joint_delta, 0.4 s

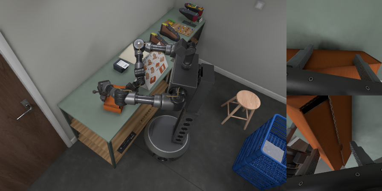R joints 91 2 -116 114 -48 -50 93, 491 60 99, 56 40 -72, -79 1 -61, 72. L joints 88 10 -115 56 -49 22 -38, 664 89 56, 5 -35 -94, -5 -94 34, 96. Torso joints 745. Base. Camera 195 1020 1443, 8 -59 -80, -97 -22 6

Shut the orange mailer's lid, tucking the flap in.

R484524508457542628465499 L500500500500500500500500 B500500500
